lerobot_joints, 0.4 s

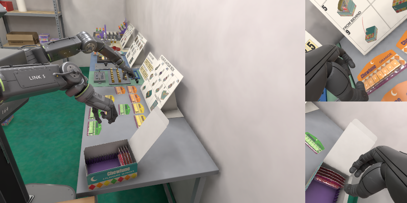R joints 126 42 -116 117 76 -59 68, 519 -111 243, 4 1 -100, 98 21 4, 21, tips 13 19 105, 20 53 106, 5 53 105, -9 34 55, -18 33 50. L joints 109 40 140 54 -103 -43 -84, 502 663 67, 0 -1 -100, -97 -23 1, 19, tips 14 -18 90, 14 -61 91, 5 -37 63, -8 -34 55, -18 -33 50. Torso joints 691. Base. Camera 672 -673 643, 1 87 -49, 100 2 6
{"right_j1.pos": 126.0, "right_j2.pos": 42.4, "right_j3.pos": -116.3, "right_j4.pos": 116.9, "right_j5.pos": 76.3, "right_j6.pos": -58.7, "right_j7.pos": 67.9, "right_grip.pos": 27, "right_thumb_x.pos": 13.0, "right_thumb_y.pos": 19.2, "right_thumb_z.pos": 104.6, "right_index_x.pos": 19.8, "right_index_y.pos": 53.0, "right_index_z.pos": 105.6, "right_middle_x.pos": 5.4, "right_middle_y.pos": 53.4, "right_middle_z.pos": 105.2, "right_ring_x.pos": -8.5, "right_ring_y.pos": 33.7, "right_ring_z.pos": 55.5, "right_little_x.pos": -17.6, "right_little_y.pos": 33.3, "right_little_z.pos": 50.0, "left_j1.pos": 109.4, "left_j2.pos": 39.9, "left_j3.pos": 140.5, "left_j4.pos": 53.5, "left_j5.pos": -103.4, "left_j6.pos": -43.1, "left_j7.pos": -83.7, "left_grip.pos": 23, "left_thumb_x.pos": 13.6, "left_thumb_y.pos": -17.5, "left_thumb_z.pos": 90.2, "left_index_x.pos": 13.7, "left_index_y.pos": -61.5, "left_index_z.pos": 91.2, "left_middle_x.pos": 5.1, "left_middle_y.pos": -36.5, "left_middle_z.pos": 62.9, "left_ring_x.pos": -8.4, "left_ring_y.pos": -34.3, "left_ring_z.pos": 55.1, "left_little_x.pos": -17.8, "left_little_y.pos": -33.4, "left_little_z.pos": 50.0, "t1.pos": 690.5, "forward.pos": 0.0, "left.pos": 0.0, "turn_left.pos": 0.0}

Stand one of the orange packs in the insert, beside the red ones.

{"right_j1.pos": 125.2, "right_j2.pos": 24.3, "right_j3.pos": -109.7, "right_j4.pos": 114.3, "right_j5.pos": 77.2, "right_j6.pos": -58.8, "right_j7.pos": 76.9, "right_grip.pos": 15, "right_thumb_x.pos": 13.0, "right_thumb_y.pos": 25.9, "right_thumb_z.pos": 104.1, "right_index_x.pos": 19.8, "right_index_y.pos": 50.1, "right_index_z.pos": 104.6, "right_middle_x.pos": 5.4, "right_middle_y.pos": 51.4, "right_middle_z.pos": 105.0, "right_ring_x.pos": -8.6, "right_ring_y.pos": 33.8, "right_ring_z.pos": 55.3, "right_little_x.pos": -17.6, "right_little_y.pos": 32.3, "right_little_z.pos": 50.0, "left_j1.pos": 104.0, "left_j2.pos": 39.2, "left_j3.pos": 140.2, "left_j4.pos": 51.2, "left_j5.pos": -97.5, "left_j6.pos": -43.9, "left_j7.pos": -85.0, "left_grip.pos": 22, "left_thumb_x.pos": 13.5, "left_thumb_y.pos": -17.3, "left_thumb_z.pos": 89.6, "left_index_x.pos": 13.7, "left_index_y.pos": -59.1, "left_index_z.pos": 90.7, "left_middle_x.pos": 5.1, "left_middle_y.pos": -37.0, "left_middle_z.pos": 62.4, "left_ring_x.pos": -8.4, "left_ring_y.pos": -33.3, "left_ring_z.pos": 55.3, "left_little_x.pos": -17.8, "left_little_y.pos": -32.4, "left_little_z.pos": 50.0, "t1.pos": 689.4, "forward.pos": 0.1, "left.pos": 0.0, "turn_left.pos": 0.0}
